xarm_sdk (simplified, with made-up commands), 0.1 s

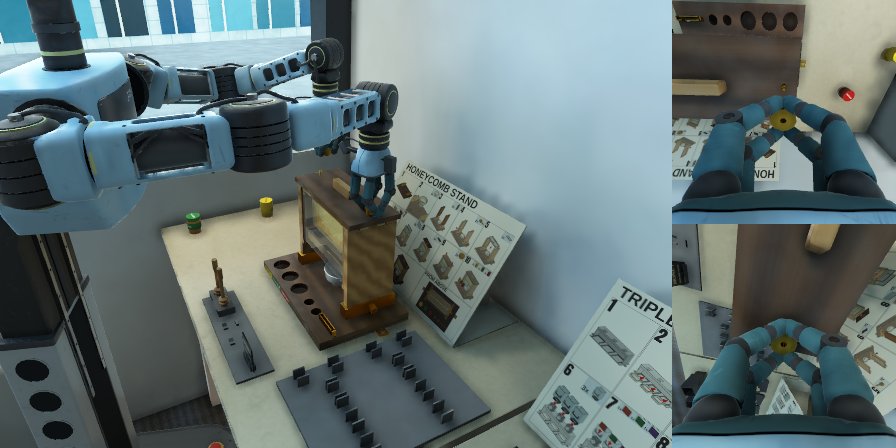R 562 21 285, 0 0 -100, 82 58 0, 0, tips 20 -1 129, 19 5 131, -19 3 130, -19 -4 130. L 501 265 330, 0 0 -100, -32 95 0, 0, tips 19 5 130, 19 -8 130, -19 -6 131, -19 6 130. Base. Camera 360 -821 717, 13 87 -48, 99 -15 0
right.set_servo_cartesian([562.4, 21.5, 284.6, -179.9, 0.2, 125.2])
right.set_gripper_position(0)
right.move_thumb(19.8, -1.5, 129.5)
right.move_index(18.6, 4.7, 130.6)
right.move_middle(-18.6, 2.5, 130.1)
right.move_ring(-18.6, -4.1, 130.1)
left.set_servo_cartesian([500.6, 264.8, 330.2, -179.9, 0.1, -161.1])
left.set_gripper_position(0)
left.move_thumb(18.9, 4.8, 130.0)
left.move_index(18.6, -7.6, 129.8)
left.move_middle(-18.6, -6.0, 130.6)
left.move_ring(-18.6, 5.8, 130.4)
base.move(0.0, 0.0, 0.0)

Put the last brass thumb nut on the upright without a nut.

right.set_servo_cartesian([562.2, 21.4, 283.8, -179.9, 0.2, 125.2])
right.set_gripper_position(2)
right.move_thumb(18.1, 4.4, 126.6)
right.move_index(18.6, -7.4, 124.6)
right.move_middle(-18.6, -7.6, 124.8)
right.move_ring(-18.6, 7.7, 124.2)
left.set_servo_cartesian([488.7, 259.9, 314.4, -179.9, 0.0, -154.1])
left.move_thumb(18.2, -1.1, 127.1)
left.move_index(18.6, 2.0, 125.7)
left.move_middle(-18.6, 5.6, 125.3)
left.move_ring(-18.6, -5.4, 125.1)
